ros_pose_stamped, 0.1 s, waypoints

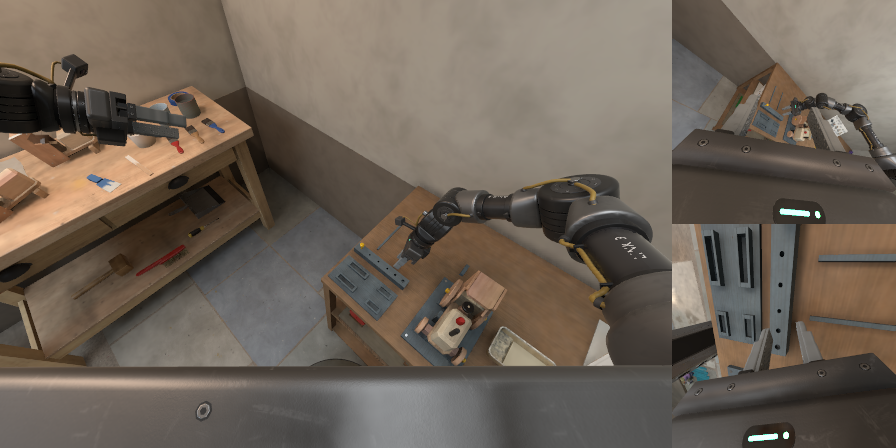R 501 -217 861, -9 32 -94, 87 -44 -24, 34. L 557 316 1334, 44 -75 -50, -43 -66 62, 70. Base. Head 0 55. Camera 122 0 1622, 57 0 -82, 0 -100 0
right_pose: {position: {x: 0.5010, y: -0.2173, z: 0.8608}, orientation: {x: -0.847, y: -0.504, z: -0.043, w: 0.166}}
right_gripper: {position: 0.0344}
left_pose: {position: {x: 0.5570, y: 0.3164, z: 1.3341}, orientation: {x: 0.858, y: -0.111, z: 0.305, w: 0.398}}
left_gripper: {position: 0.0700}
base: {forward: 0.0000, left: 0.0000, turn_left: 0.000}
head: {pan: -0.002, tilt: 0.959}

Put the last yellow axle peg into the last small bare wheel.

right_pose: {position: {x: 0.5344, y: -0.1664, z: 0.8698}, orientation: {x: -0.787, y: -0.530, z: -0.194, w: 0.248}}
left_pose: {position: {x: 0.5569, y: 0.3163, z: 1.3346}, orientation: {x: 0.858, y: -0.111, z: 0.305, w: 0.398}}
base: {forward: 0.0000, left: -0.0001, turn_left: 0.000}
head: {pan: -0.014, tilt: 0.956}
